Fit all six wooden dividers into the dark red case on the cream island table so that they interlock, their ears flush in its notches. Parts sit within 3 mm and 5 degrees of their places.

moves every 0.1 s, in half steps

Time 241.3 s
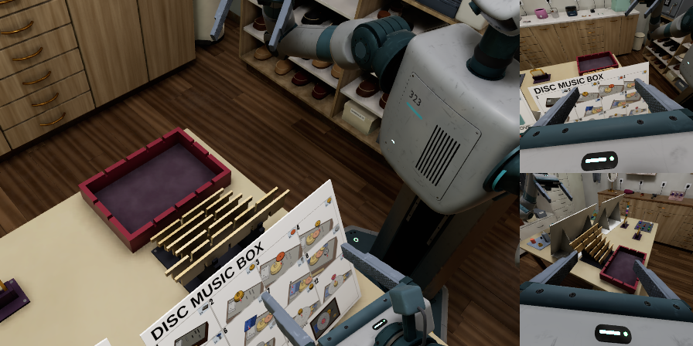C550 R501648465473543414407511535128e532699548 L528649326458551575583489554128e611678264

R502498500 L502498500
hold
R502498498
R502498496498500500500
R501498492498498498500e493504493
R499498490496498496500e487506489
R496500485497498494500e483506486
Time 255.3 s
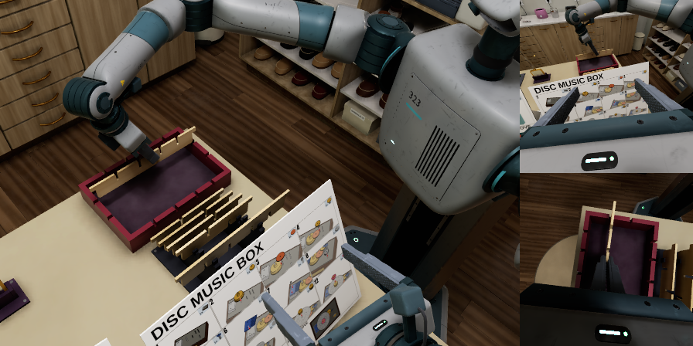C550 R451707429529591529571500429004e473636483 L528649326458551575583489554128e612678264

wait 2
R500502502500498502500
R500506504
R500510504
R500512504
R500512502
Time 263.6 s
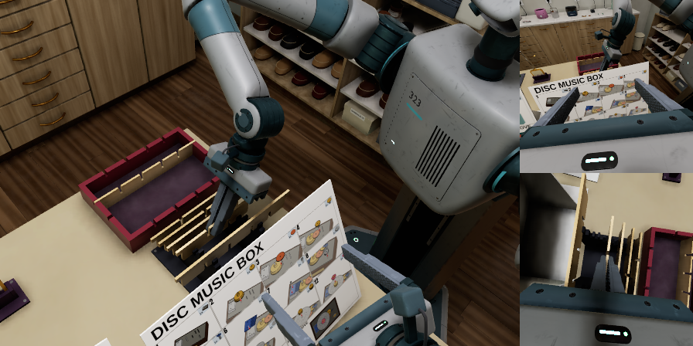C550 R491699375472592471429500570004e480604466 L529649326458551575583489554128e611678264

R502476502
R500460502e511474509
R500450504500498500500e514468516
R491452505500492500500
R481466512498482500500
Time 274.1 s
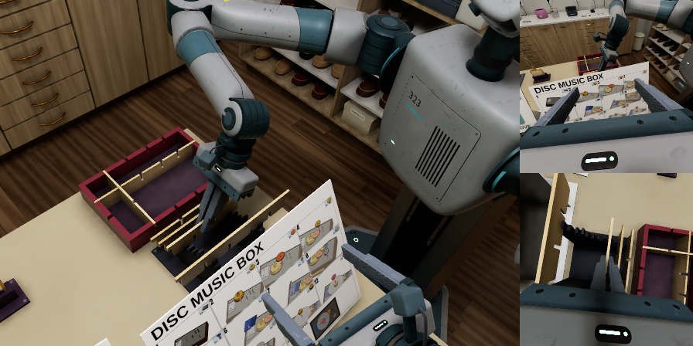C550 R485705380471591471429500570004e472639478 L529649326458551575583489554128e611678264

hold
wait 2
R502490502
R502480502
R502462502
R500452504e504466502
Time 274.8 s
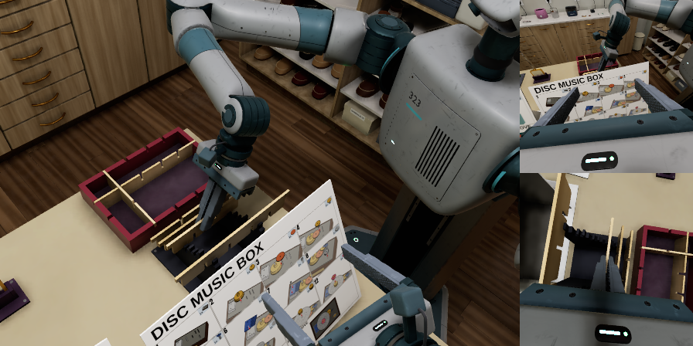C550 R485702380471591471429500570004e472638477 L529649326458551575583489554128e611678264

R495454508500504500500
R486464515500512500500
R471478531500528500500
R450490549500546500500
R428496571500564500500
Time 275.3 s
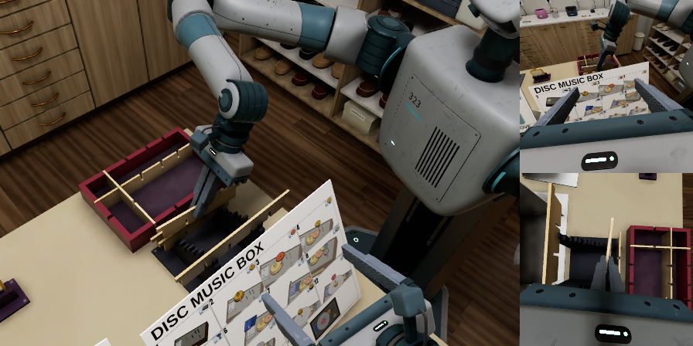C550 R480695384468591476440500580004e473633480 L529649326458551575583489554128e611678264

R412498587500578500500
R403498600500586500500e506500541
R398500604500590502500e506498539
R403504602500590502500e505504531
R409514597502590502500e502510518
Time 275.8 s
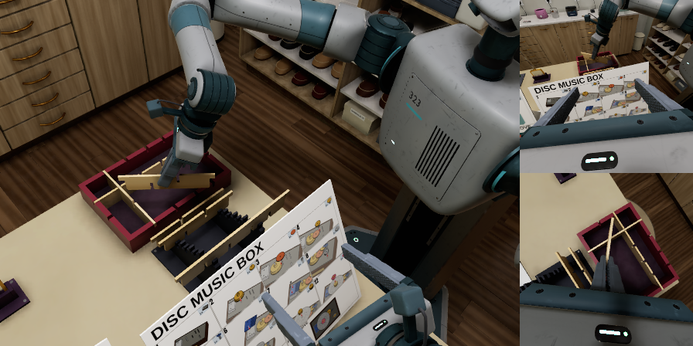C550 R460696404460592498498501600004e474633489 L529649326458551575583489554128e611678264

R427530583502590502500e498518502
R445544564502588502500
R469548543502582502500
R487544527502572500500e492514461
R499530514500554500500e494498461
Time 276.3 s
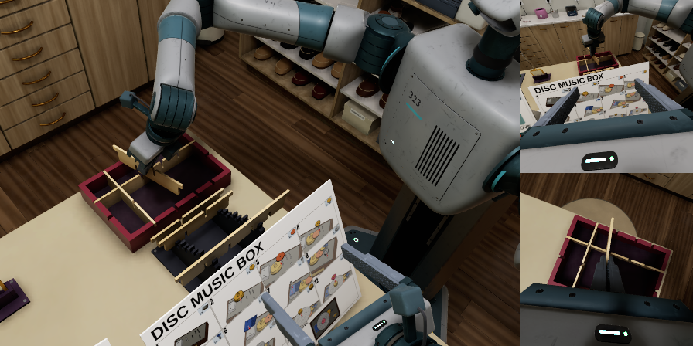C550 R448704417467591523558500582004e473638486 L528649326458551575583489554128e611678264

R501518506500536502500e497488474
R502508502
hold
R502500502500502500500
hold
hold
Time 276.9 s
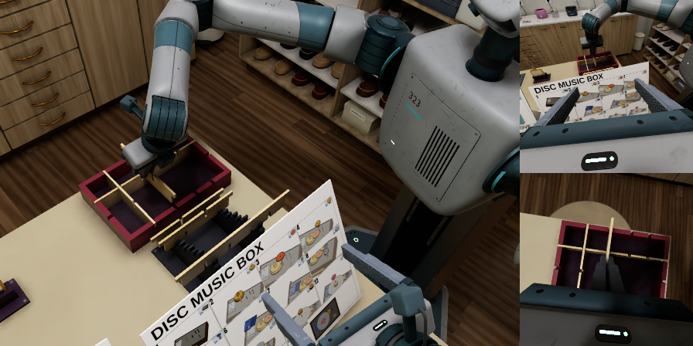C550 R448707418471591529570500571004e473636483 L528649326458551575583489554128e611678264

hold
R502500500
R502506500
R502510500
R502512502
R500512502
R502512502
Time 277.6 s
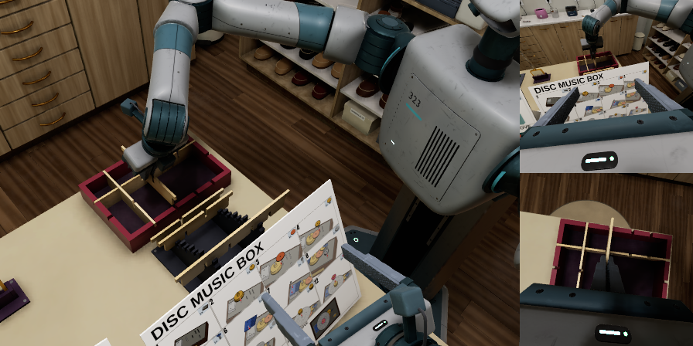C550 R448709418471591529570500571004e473637483 L528649326458551575583489554128e611678264

R502512502
R502512502
R502514502
R502514502
R502512500
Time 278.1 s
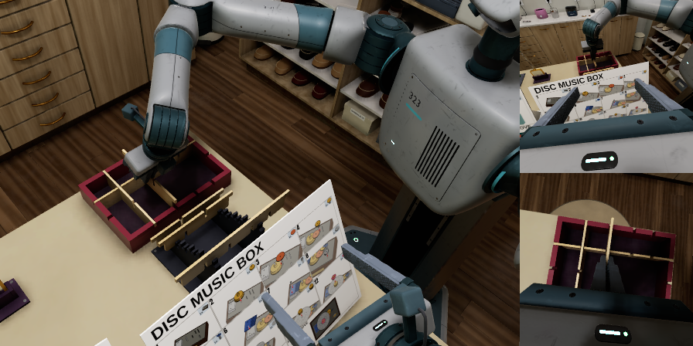C550 R448712418471591529570500571004e473639483 L529649326458551575583489554128e611678264

R502512500
R500512500
R500512502
R502512502
R502512502
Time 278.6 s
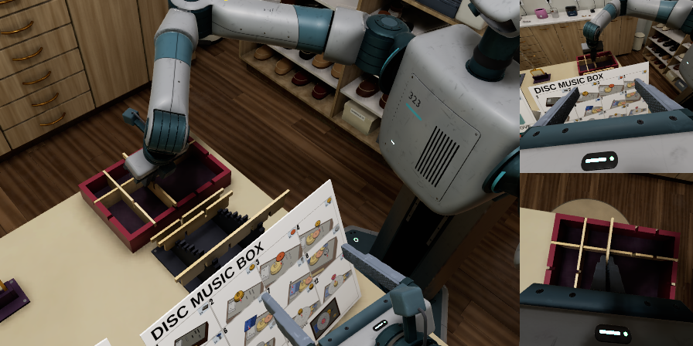C550 R448715418471591529570500571004e473641483 L528649326458551575583489554128e611678264

R502512502
R502512502
R502514502
R502514500
R502512500
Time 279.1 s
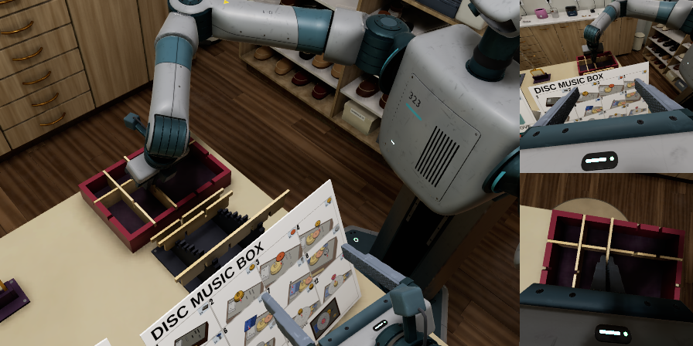C550 R448719418471591529570500571004e473643483 L528649326458551575583489554128e611678264

R502510500
R502506502
hold
hold
R502502502500500498511
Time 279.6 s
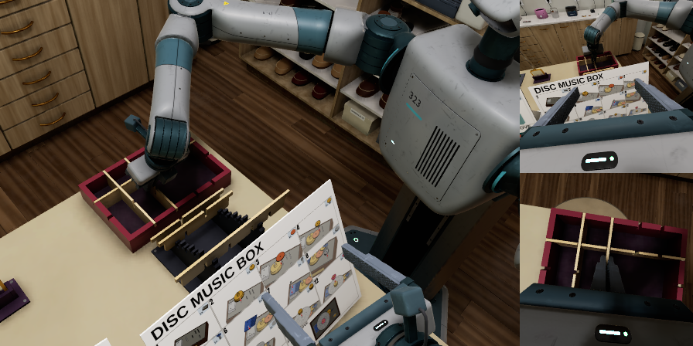C550 R448720418471591528570501571004e473643483 L529649326458551575583489554128e611678264

R502500502
R500498502
R500492502
R502486502
R502476502
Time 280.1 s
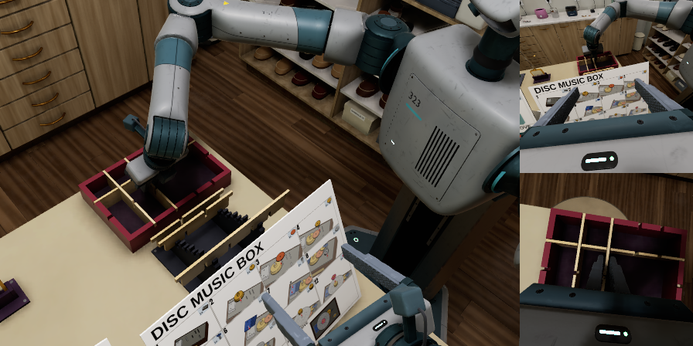C550 R448719418471592528570500571015e473643483 L528649326458551575583489554128e611678264

R502458500
R502438500500498500500
R504424498500490500500e502460500
R507418493500480500500e504456504
R518428482500462500500e505456509
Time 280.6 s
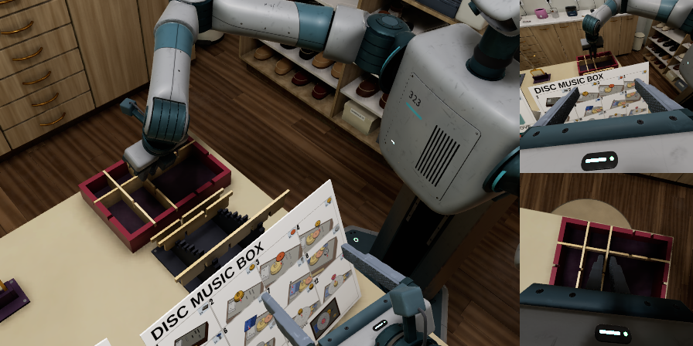C550 R449707417470592527566500575015e473636484 L528649326458551575583489554128e611678264

R532444465500442500500
R548466447500424500500
R562480432500410500500
R575492424500404500500
R581496418500402500500e499494492
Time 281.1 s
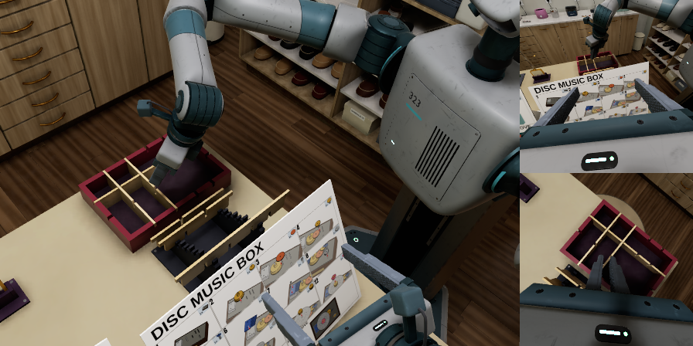C550 R459699406460591507516500599015e474632485 L529649326458551575583489554128e611678264

R585500417498402500500
R585500417498402500500
R576500426498406500500
R565500439498414500500e500508504
R547504459498430498500e501510512
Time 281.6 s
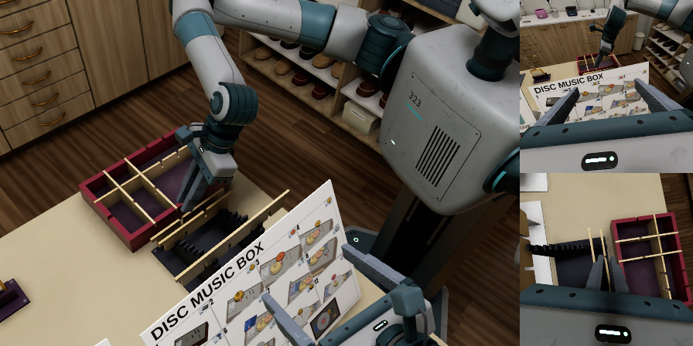C550 R475699388465591479448499585015e474632483 L529649326458551575583489554128e611678264

R533512473498448498500e501512512
R517526488498470498500
R509538495500486500500
R502542500
R502538502
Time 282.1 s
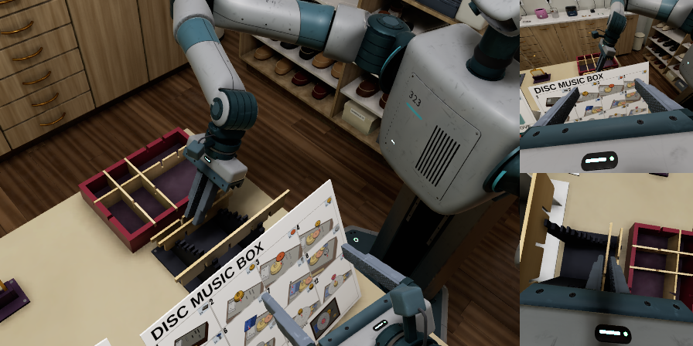C550 R479705385471591471429500570015e473636485 L528649326458551575583489554128e611678264

R502530502
R502518502
R502510502
hold
hold
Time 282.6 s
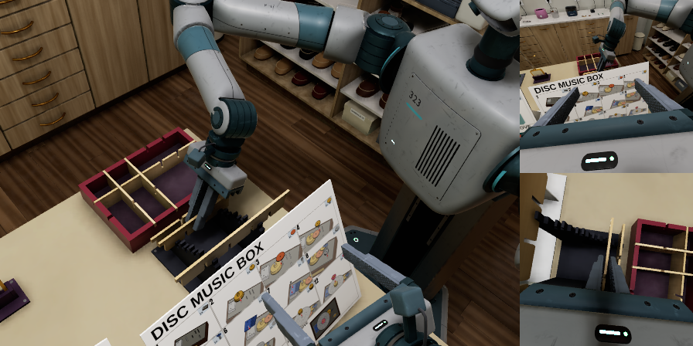C550 R480710385471591471429500570015e473639485 L529649326458551575583489554128e611678264

hold
R502498500500500500485
hold
hold
R500498502
R500496502
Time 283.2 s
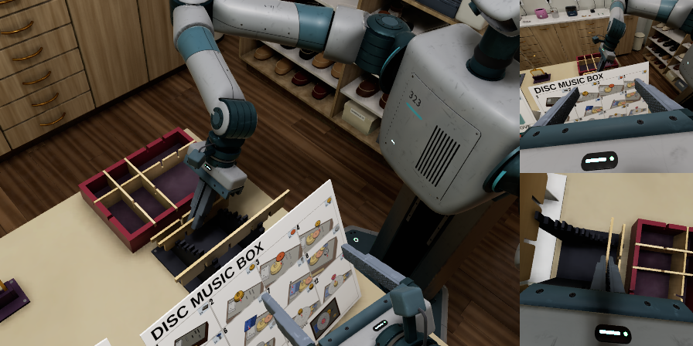C550 R479710385471591471429500570004e473639484 L529649326458551575583489554128e611678264

R500488502
R502478502
R502464502
R502452502e502472504
R499454508500504500500e504468504
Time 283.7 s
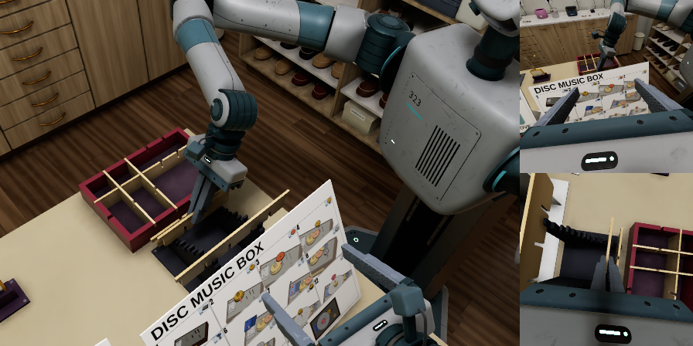C550 R479704385471591471429500570004e473636485 L528649326458551575583489554128e611678264

R492464517500512500500
R480480540500528500500
R467490563500546500500
R452496589500564500500
R444498611500578500500e511500551
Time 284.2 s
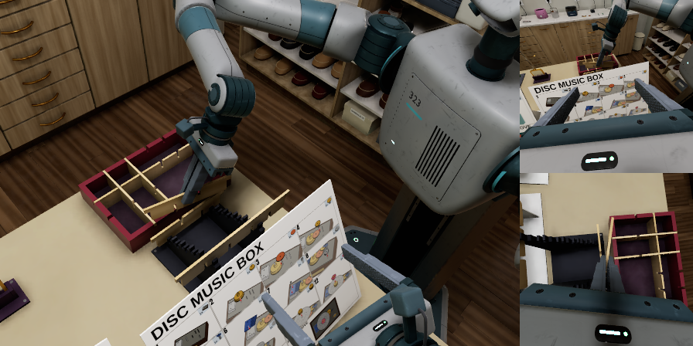C550 R473700397465591481453500588004e475633490 L529649326458551575583489554128e611678264

R436498626500586500500e514500556
R436498630502590500500e514500556
R443500623502590500500e512504539
R452502608502590500500e507502525
R465510583502590502500
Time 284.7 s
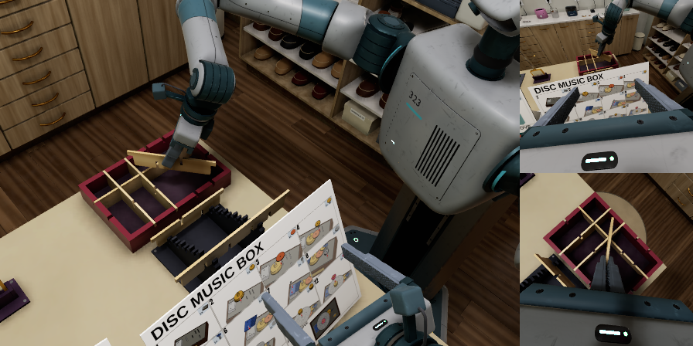C550 R460701422461592506518501598004e478633502 L528649326458551575583489554128e611678264

R480520558502590502500
R492526535502582500500
R500528518502572500500
R503522508502554500500
R506516505500536502500
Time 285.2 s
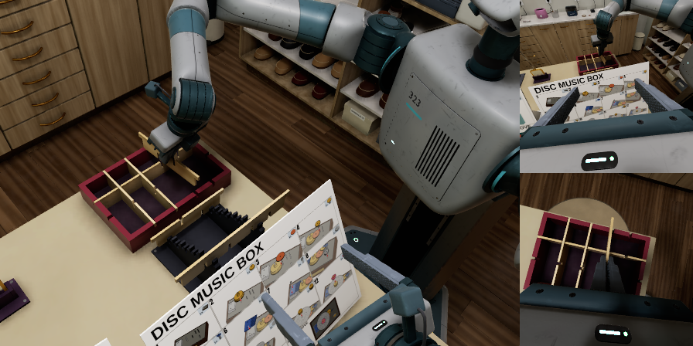C550 R459706428470591527566500575004e475636495 L528649326458551575583489554128e611678264

R504508502500518502500
hold
R502498500500502500500
hold
hold
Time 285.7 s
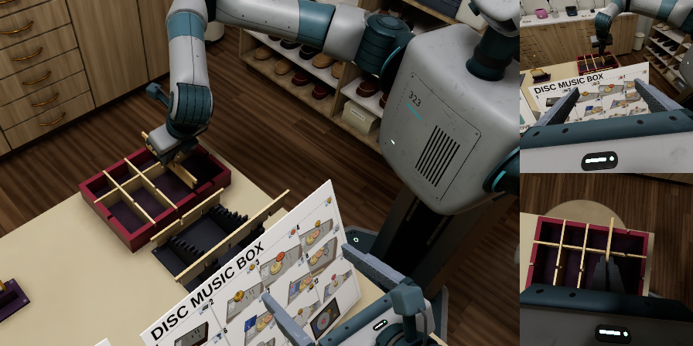C550 R459707428471591529570500571004e475637494 L528649326458551575583489554128e611678264

R502498502
hold
R502500502
R502506502e500496500
R500510502e500498500
R500512500e498504496
R502512500
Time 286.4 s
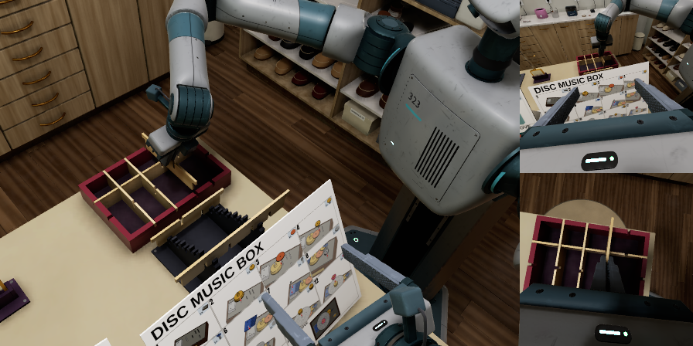C550 R459708428471591528570500571004e475637494 L528649326458551575583489554128e611678264

R502512500
R502514502
R502514502
R502514502
R502512502
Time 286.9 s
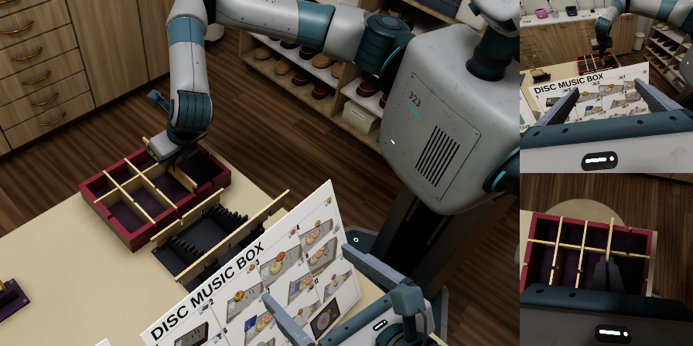C550 R459712428471591529570500571004e475639494 L528649326458551575583489554128e611678264

R502512500
R502512500
R502512500
R500512502
R500512502
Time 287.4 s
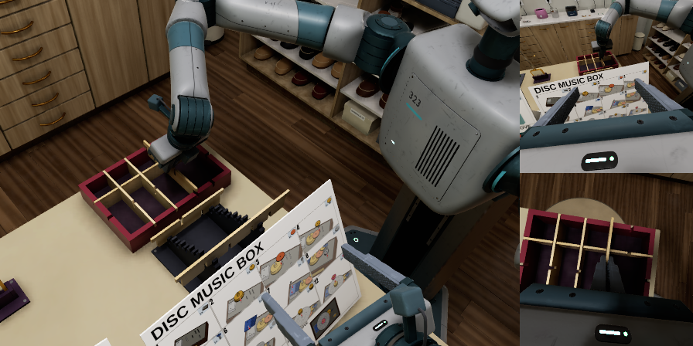C550 R459715428471591529570500571004e475641493 L528649326458551575583489554128e611678264

R502512502
R502514502
R502514502
R502512502
R502512500
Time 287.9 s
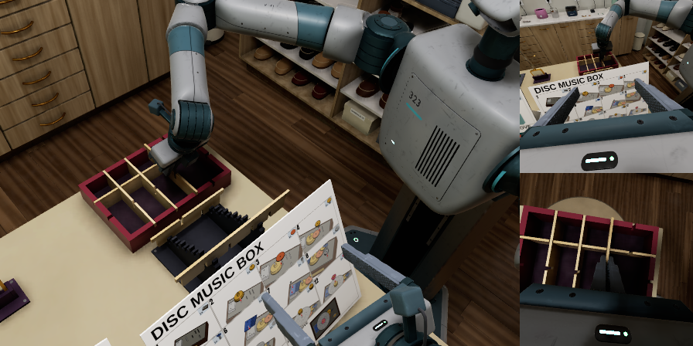C550 R459718429471591528570500571004e475643493 L528649326458551575583489554128e611678264

R502512500
R502512500
hold
hold
R502502502500500500511
hold
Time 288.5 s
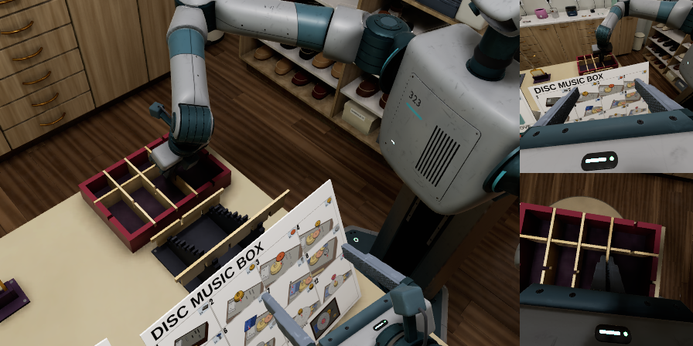C550 R459720428471591528570500571004e475644493 L529649326458551575583489554128e611678264

R502500502
R502498502
R500496502
R502488502
R502476502
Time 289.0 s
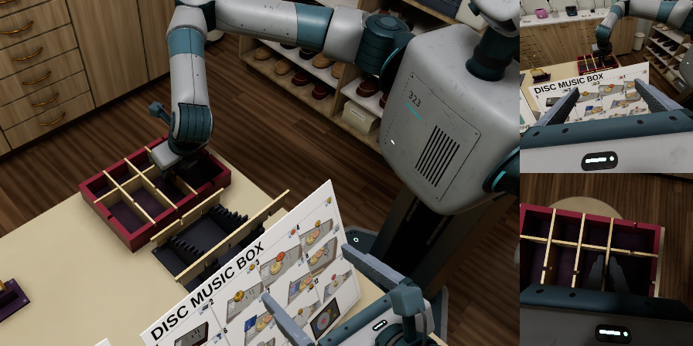C550 R459719428471591528570500571015e475643493 L528649326458551575583489554128e611678264

R502458502
R500440500500498500500e502464502
R502432496500490500500
R503434492500480500500
R508450479500462500500
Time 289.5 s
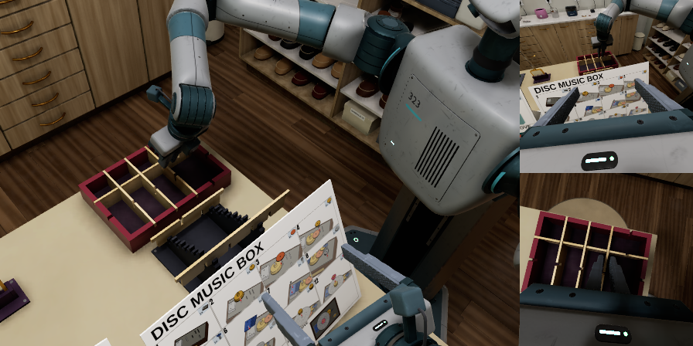C550 R459707427469591526564500576015e475637494 L529649326458551575583489554128e611678264

R514468463500442500500
R522484442500424500500
R530492423500410500500e498496486
R538496408500404500500e496492481
R545498400500402500500
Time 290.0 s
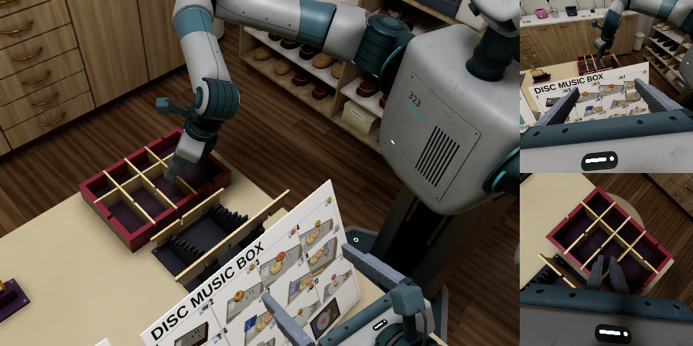C550 R464704412460591504509500600015e475634493 L528649326458551575583489554128e611678264

R547500398498402500500
R547498402498402500500
R543500416498406500500e498506500
R538498432498412500500e501500506
R527504453498430500500
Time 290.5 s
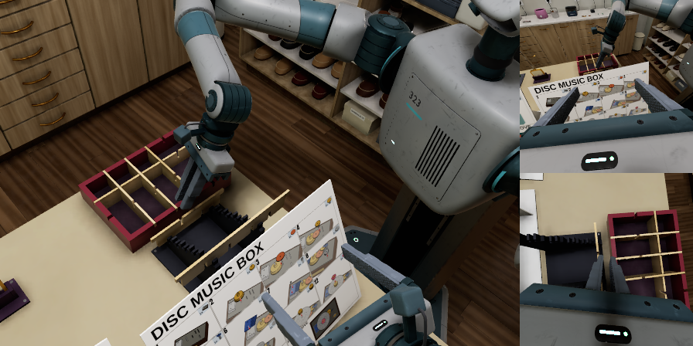C550 R473704394467591477443499582015e475634491 L528649326458551575583489554128e611678264

R517512470498448500500
R510526485498470500500
R504538496
R502542500
R502538502
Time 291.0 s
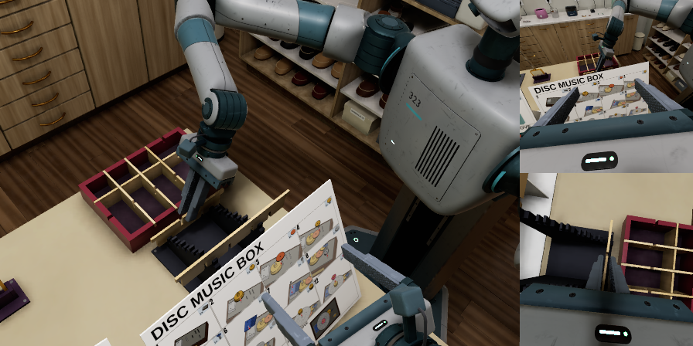C550 R475711391471591471429500570015e475638492 L528649326458551575583489554128e611678264

R502530502
R502520502
hold
hold
hold
hold
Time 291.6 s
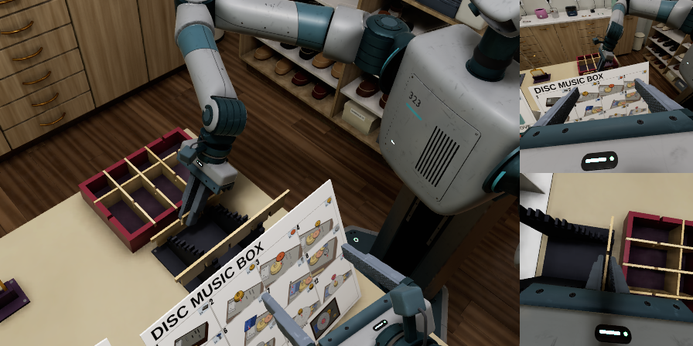C550 R475715391471591471429500570015e474641492 L529649326458551575583489554128e611678264

R502498502500500500485
hold
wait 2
R500494502
R500486502
R502468500
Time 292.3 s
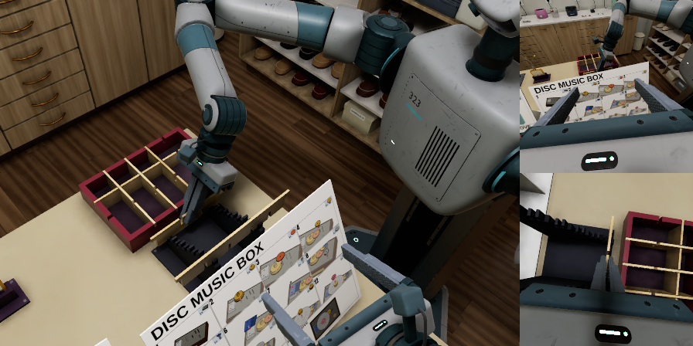C550 R475714391471591471429500570004e474641492 L528649326458551575583489554128e611678264

R502448500e502466500
R502440500500494500500
R502444500500484500500
R503460508500468500500
R502478522500450500500
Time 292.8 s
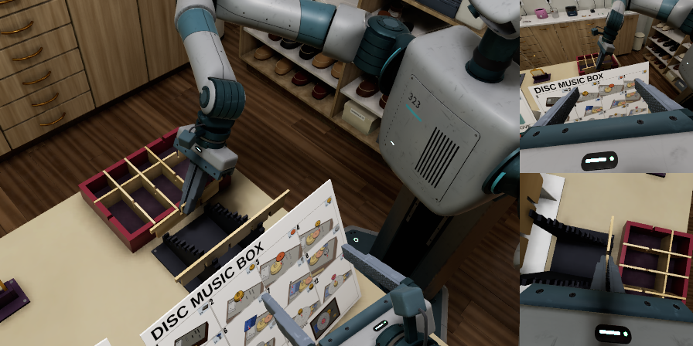C550 R475704391474591469423500564004e476635495 L529649326458551575583489554128e611678263

R499490544500434500500
R495496566500426500500e535512606
R491498584498422500500e544512613
R489498599498422500500
R488498609500422500500
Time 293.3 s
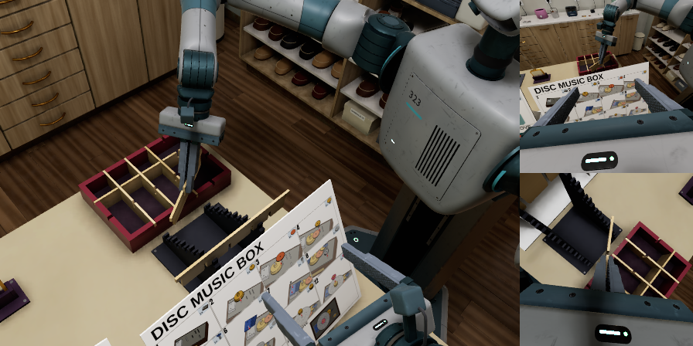C550 R474703405493591460401500516004e484637517 L529649326458551575583489554128e611678264

R488498613500420500500
R488498613500420500500
R491502606500418500500e529528545
R494506592502416500500
R498512570502420500500
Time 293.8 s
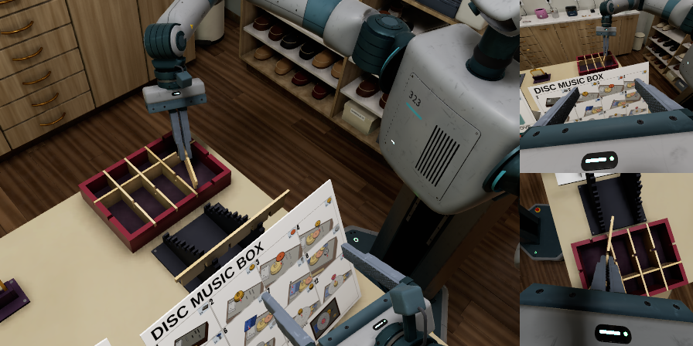C550 R471703428517591463409500458004e493642532 L528649326458551575583489554128e611678264

R499516544502432500500
R503518525502450500500
R503514508500470500500
R504508502
R502504500500494502500
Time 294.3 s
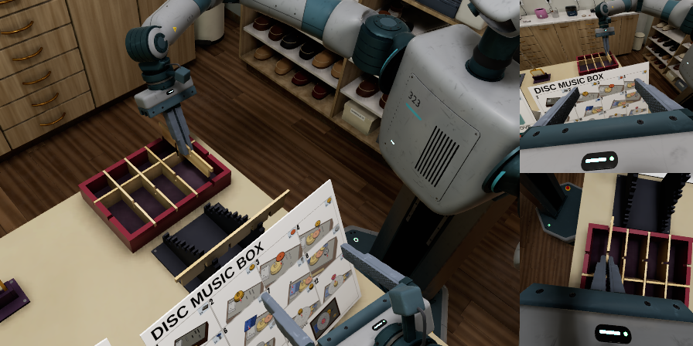C550 R471707434529591471429500429004e491644529 L528649326458551575583489554128e611678264

hold
hold
R502498500
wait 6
R502500498
R504504498
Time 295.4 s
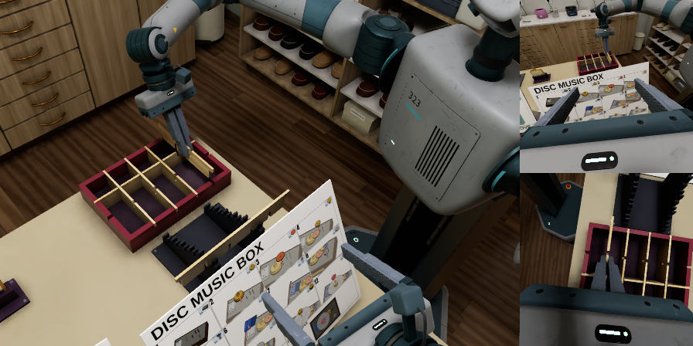C550 R471707434529591471430500429004e491644529 L528649326458551575583489554128e611678264

R504508498
R504512500
R502512500
R502512500
R502512500
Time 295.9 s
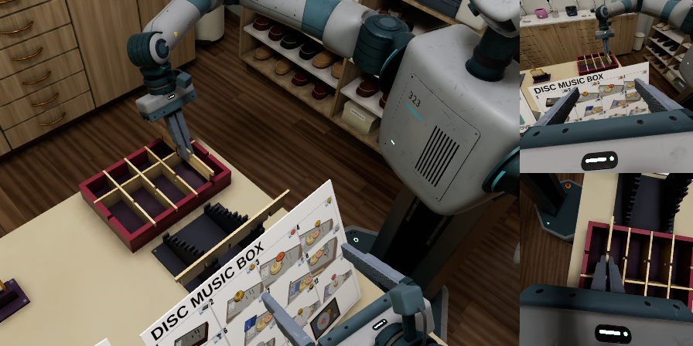C550 R471710434529591471430500429004e491645529 L528649326458551575583489554128e611678264

R502512500
R502514500
R502512500
R502512500
R502512500
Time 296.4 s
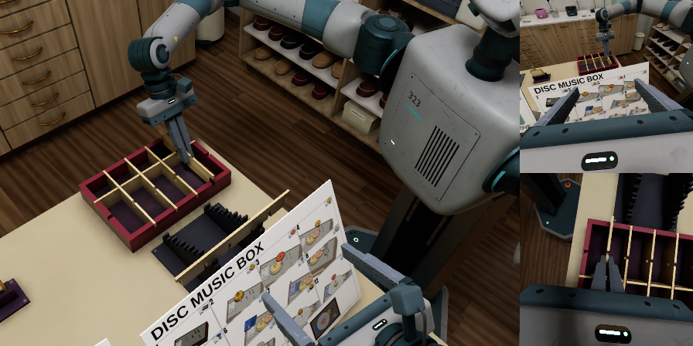C550 R471713434529591471430500429004e491646529 L528649326458551575583489554128e611678264

R502512500
R502512500
R502512500
R502514500
R502514502
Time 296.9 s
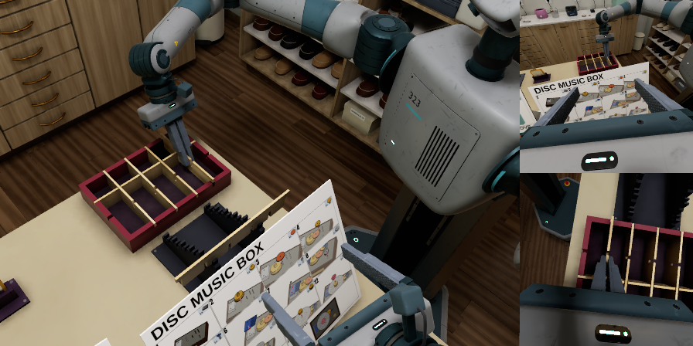C550 R471716434529591471430500429004e491648529 L528649326458551575583489554128e611678264

R502512502
R502512500
R502512500
R502512500
R502510500
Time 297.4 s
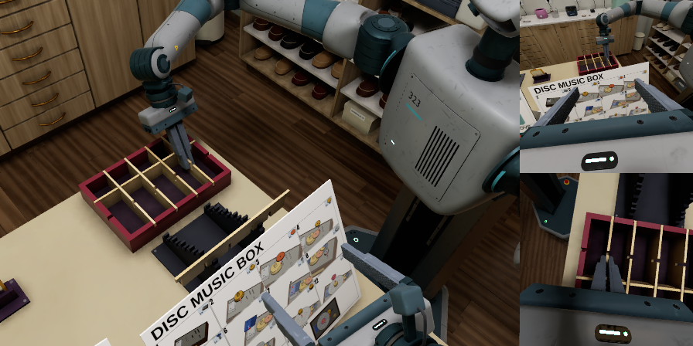C550 R471719434529591471430500429004e491649529 L528649326458551575583489554128e611678264

R502506500
hold
hold
R502500500500500500511
hold
R502496500
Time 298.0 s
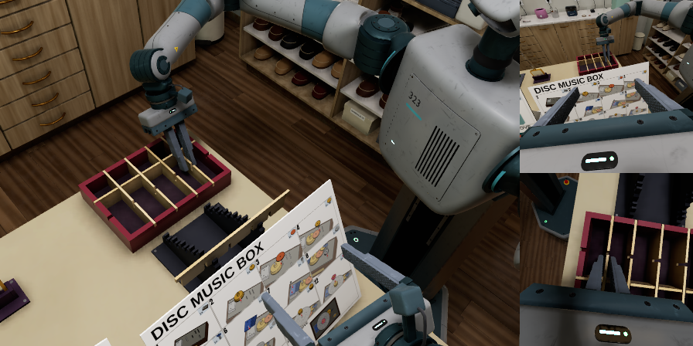C550 R471720434529591471430500429015e491649529 L528649326458551575583489554128e611678264

R502492500
R502484500
R502476500
R502456500e496480496
R502436500500502500500
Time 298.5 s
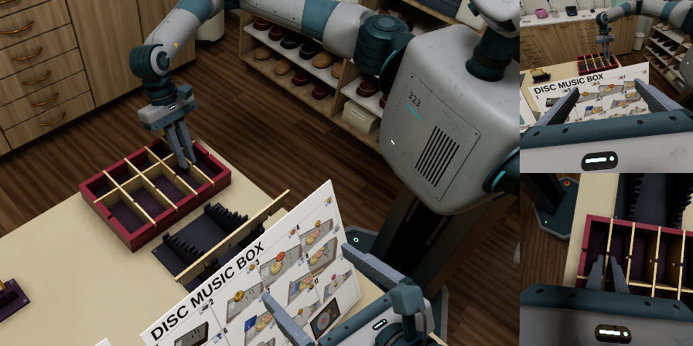C550 R471716434529591471430500429015e491648529 L528649326458551575583489554128e611678264

R505418494500506500500
R510410483502514500500
R520404462500532500500
R529404439500550500500e495458489
R537408419500568500500e492450483
